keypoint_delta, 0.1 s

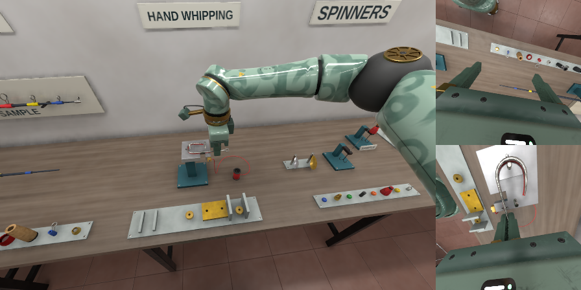R -3 377 350, 0 100 0, -13 0 99, 3. L -465 241 134, 0 100 0, -99 0 -14, 110. Base. Head -8 45. Camera 525, 0 71 71, 100 0 0

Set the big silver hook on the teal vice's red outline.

R500501500501499488498499514 L500500500 B500500500
